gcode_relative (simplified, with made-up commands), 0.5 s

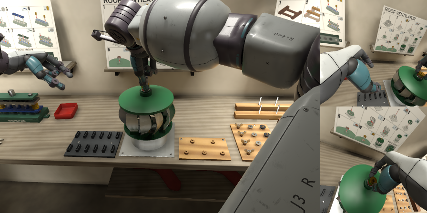R 764 60 247, 0 1 -100, 100 2 0, 6, tips 9 39 153, 35 75 156, 9 56 87. L 651 318 268, 33 -63 -70, -90 -45 -2, 40, tips 21 -17 154, 21 -99 155, 9 -54 93. Base. Camera 196 -264 574, 75 36 -55, 41 -91 -3

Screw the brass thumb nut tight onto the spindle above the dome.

T1 G91 G1 X0.0 Y0.0 Z0.0 A0.0 B0.0 C0.0 S0.0
T1 M100 (thumb) 7.2 -6.3 0.2
T1 M100 (index) -7.2 6.5 1.2
T2 G91 G1 X0.0 Y0.0 Z0.0 A0.0 B0.0 C0.0 S40.0
